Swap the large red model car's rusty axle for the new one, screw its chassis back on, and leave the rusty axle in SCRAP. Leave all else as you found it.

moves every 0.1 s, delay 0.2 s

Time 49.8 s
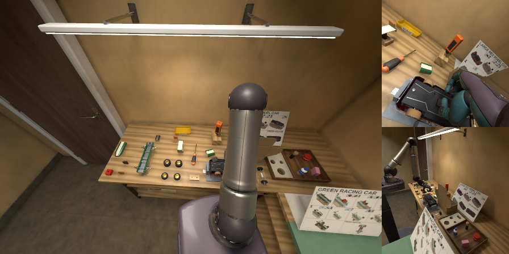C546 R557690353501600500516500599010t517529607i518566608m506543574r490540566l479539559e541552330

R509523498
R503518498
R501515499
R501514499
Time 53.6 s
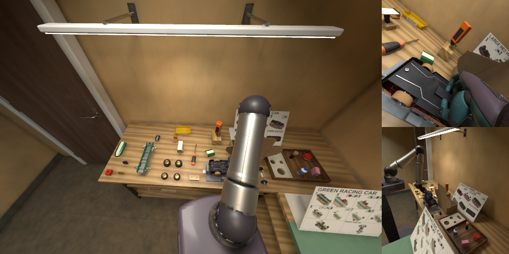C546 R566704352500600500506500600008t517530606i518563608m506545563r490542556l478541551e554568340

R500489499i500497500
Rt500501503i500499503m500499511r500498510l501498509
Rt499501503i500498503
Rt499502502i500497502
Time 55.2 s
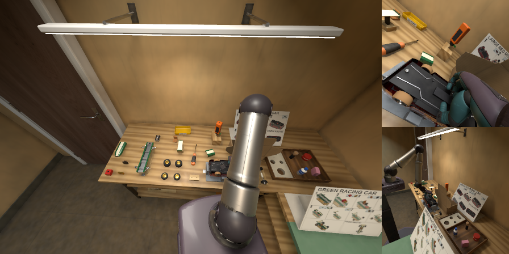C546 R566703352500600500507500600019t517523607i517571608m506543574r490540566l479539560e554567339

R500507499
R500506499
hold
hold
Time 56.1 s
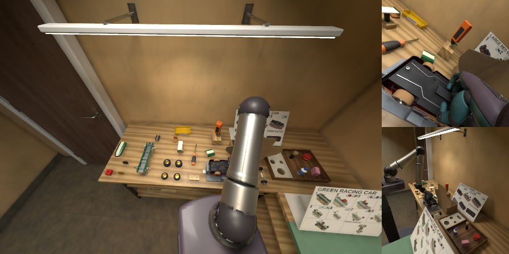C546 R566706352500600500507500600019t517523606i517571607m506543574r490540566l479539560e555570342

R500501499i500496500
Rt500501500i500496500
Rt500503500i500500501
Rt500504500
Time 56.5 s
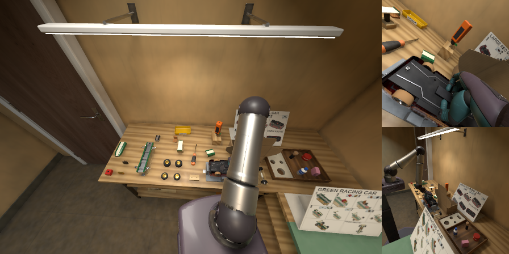C546 R566706352500600500507500600011t517528606i518565607m506543574r490540566l479539560e555570341

hold
Rt500500499i500499500
Rt501505497i501493497m500500498r500500498l500500498
Rt501511495i502488495m500500497r500500497
Rt501514494i502486494m500500497l501500497
Rm500500497r500500497
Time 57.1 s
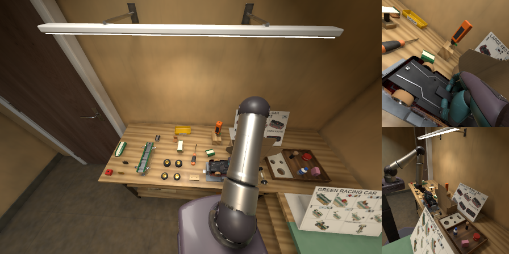C546 R566707352500600500507500600008t518530605i518564607m507543573r490540565l478539559e555570341

Rt502515493i503486493m500500497r500500497l501501497
Rm500500497
Ri503485493m500500497r500500497l500500498
Rt501514493m500500497l500500498
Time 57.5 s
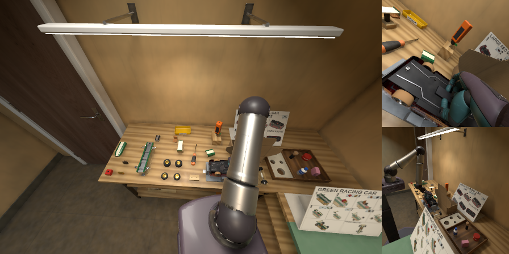C546 R566706352500600500507500600008t518531606i518564607m507543569r490540562l479540555e555570342

Rm500500497r500501497l500500498
hold
Rm500501498r500501497l500501498
hold
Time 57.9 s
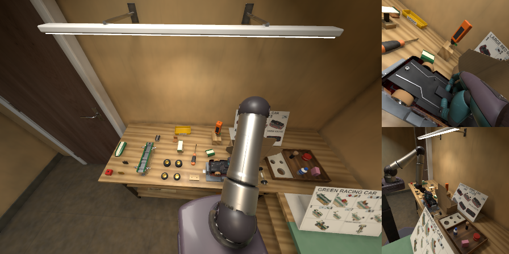C546 R566706352500600500507500600008t518531606i519563607m507543565r490541559l479540553e555570342

hold
Rm500501498r500501499l500501499
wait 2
R499499499
R499497499
R499496499
R500494499
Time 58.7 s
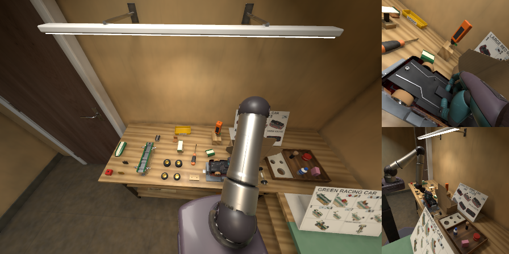C546 R566706352500600500507500600008t518531606i519563607m507545562r490542556l478542551e555570341

R500494499
R500495499
R500496499
hold
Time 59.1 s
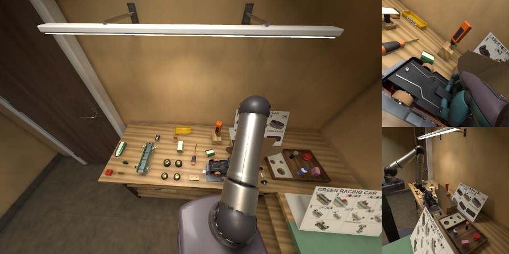C546 R566705352500600500506500600008t518531607i519563608m507545562r490542556l478542551e554569340

hold
hold
hold
hold
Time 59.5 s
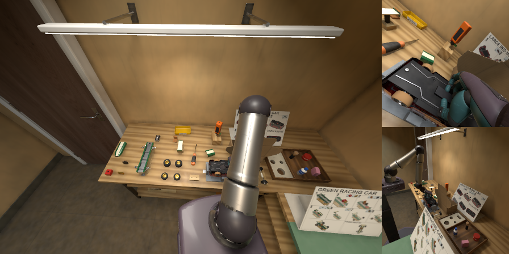C546 R566705352500600500507500600008t518531607i519563608m507545562r490542556l478542551e554568340

hold
R500499499
R500498499
R500497499
R500497499
R500497499
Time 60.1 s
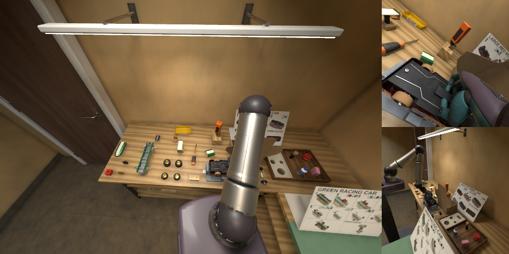C546 R566704352500600500506500600008t518531607i519563608m507545562r490542556l478542551e554568340

R500497499
R500497499
R500497499
R500497499
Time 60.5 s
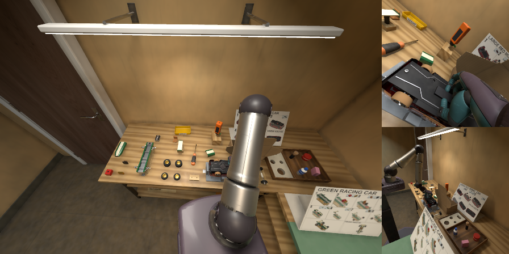C546 R566703352500600500507500600008t518531607i519563608m507545562r490542556l478542551e554567339

R500497499
R500497499
R500497499
hold
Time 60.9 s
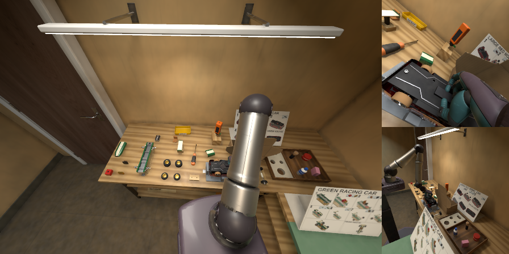C546 R566703352500600500507500600008t518531606i519563608m507545562r490542556l478542551e554566339

hold
hold
hold
hold
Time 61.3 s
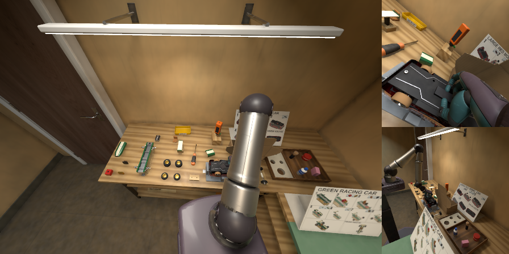C546 R566702352500600500507500600008t518531606i519563608m507545562r490542556l478542551e554565339

R500502499
R500505499
R500507499
R500508499
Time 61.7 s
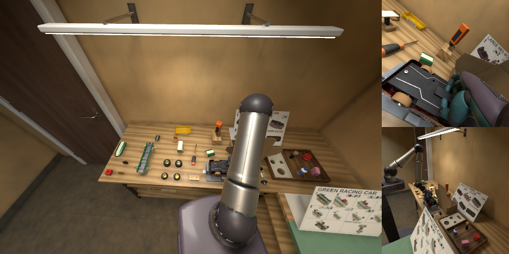C546 R566702352500600500507500600008t518531606i519563608m507545562r490542556l478542551e554565339

R500508499
R500507499
R501505499
hold
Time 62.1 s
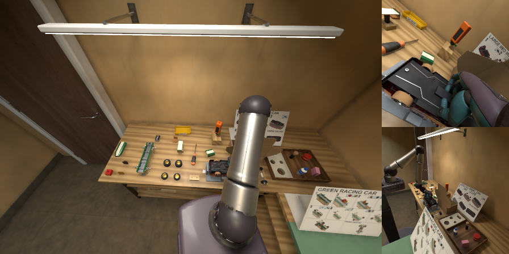C546 R566705352500600500506500600008t518531606i519563608m507545562r490542556l478542551e555569340

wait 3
R500499499
hold
Rt501514494i502485491r500501500
hold
R500500499t501509496i501491495
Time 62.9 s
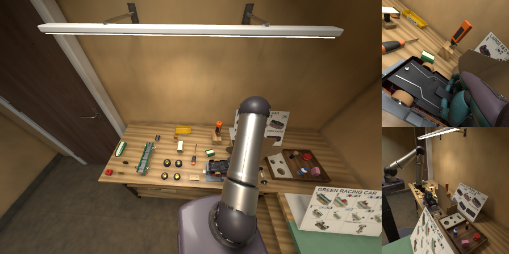C546 R566706352500600500506500600008t518531606i519563608m507545562r490542556l478542551e555570341

Rt501502499i501498499r500499500
Rt501498500i501502500r500499500
Rt500496500i500504500
hold
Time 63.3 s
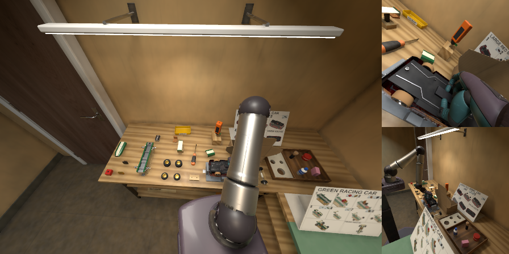C546 R566706352500600500506500600009t518530607i518563608m507545562r490543556l478542551e555570341

hold
R500498499
R500495499
R496491499m500500501r500500501l500500501
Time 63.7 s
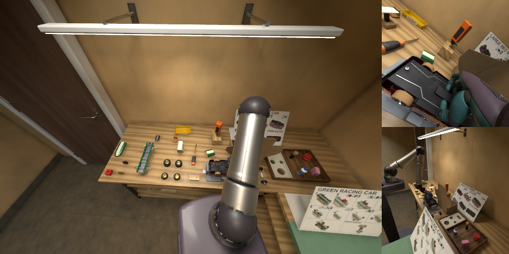C546 R566706352500600500506500600014t518527607i518566608m507545562r490542556l478542551e555570341

R486488499m500499505r500499504l500498504
R473488500i499500500m500498507l500499503
R460491501m500499508r500499507l501498505
R453494502m500500507l501500503
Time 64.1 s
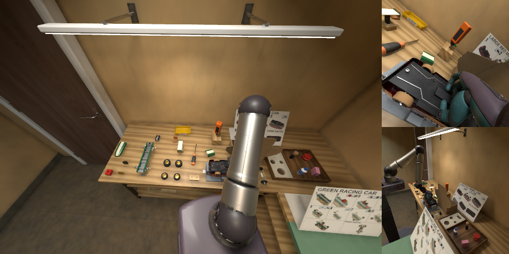C546 R564704352500600500507500600014t518526607i518567608m507545564r490542557l478541552e553567340

R448497502r500499504l500500503
R450500502m500500503r500500502l500500502
R456504501r500500502
R467508501l501499502
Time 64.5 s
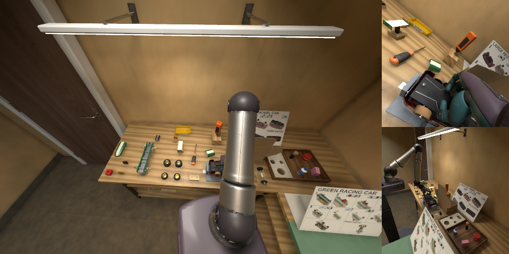C546 R550702353500600500507500600014t518526607i517567608m507544573r490540564l478540557e542565341

R481512500
R492512500
R498509499l500500501
hold
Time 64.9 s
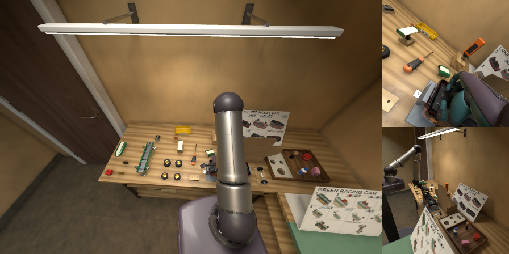C546 R538704354500600500506500600014t518526607i517567608m507544574r490540566l479539559e531567343

hold
hold
hold
hold
hold
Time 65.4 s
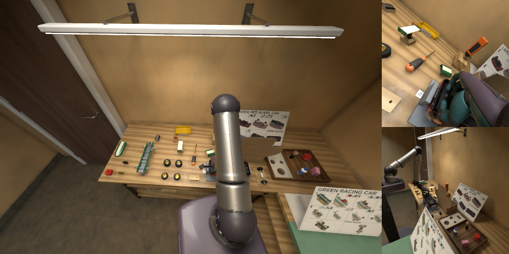C546 R537706354500600500506500600014t518526607i517567608m507544574r490540566l479539560e530570345

R502500500
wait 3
Rt500504500i500497500
Rt500505500i501495500
hold
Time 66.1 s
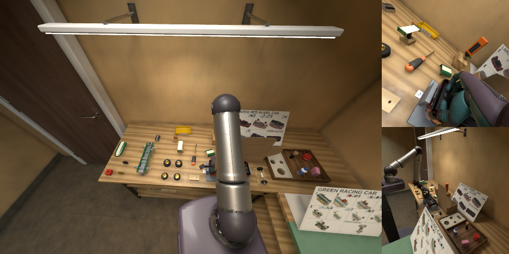C546 R537706354500600500506500600014t518526607i517567608m507544574r490540566l479539560e531570345

Rt500503500i501495500
Ri500495500
Rt500502500
Rt500502500i500495501
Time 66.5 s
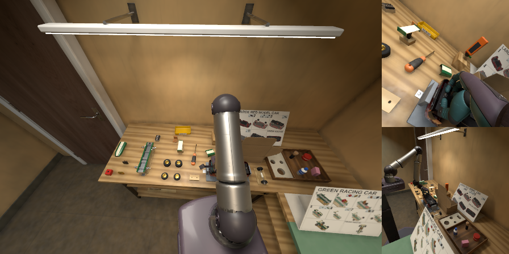C546 R537706354500600500507500600005t518532607i518561608m507544574r490540566l479539560e531570345

Rt500503500i501495501
Rt500503500i501495500
Rt500504500i500501500
Rt500500499i500498499
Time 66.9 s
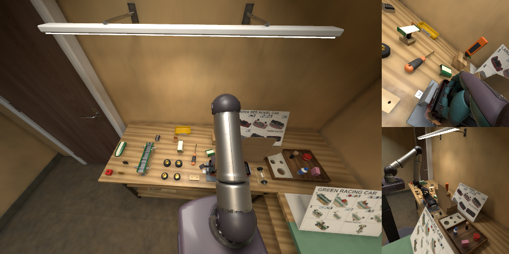C546 R537706355500600500507500600001t518534607i519556609m507544574r490540566l479539560e531569344

R500500499t500502498i500496498m500500498r500500498l500500498
Ri501495498m500500497r500500497l501500497
Rt500503498i501495498m500500497
Ri501495498m500500497r500500497l501501497
Rm500500497r500500497
